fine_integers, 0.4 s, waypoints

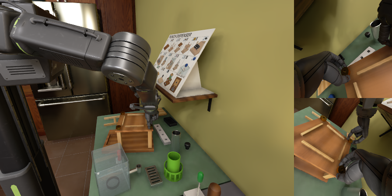R 483 -50 153, -4 -9 -100, 40 91 -10, 18, tips 13 24 104, 20 54 105, 5 56 105, -8 34 52, -17 33 48. L 526 103 154, -9 1 -100, -99 6 9, 19, tips 13 -23 104, 20 -56 105, 5 -55 105, -8 -34 52, -17 -33 47. Base. Camera 297 -662 549, 26 90 -36, 96 -29 -2
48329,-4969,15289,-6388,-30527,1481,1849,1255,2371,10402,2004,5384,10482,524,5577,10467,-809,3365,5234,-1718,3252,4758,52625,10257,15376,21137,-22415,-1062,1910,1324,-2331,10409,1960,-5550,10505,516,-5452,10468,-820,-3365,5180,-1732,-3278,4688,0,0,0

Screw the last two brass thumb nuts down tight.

48315,-4874,15342,-13656,-27809,1216,389,1457,4009,9900,1904,4596,10286,489,4662,10146,-809,3365,5034,-1718,3252,4558,52594,10213,15381,13090,-28083,-1250,426,1424,-4226,9814,1861,-4559,10223,519,-4659,10184,-815,-3360,4912,-1732,-3278,4488,-14,6,-1
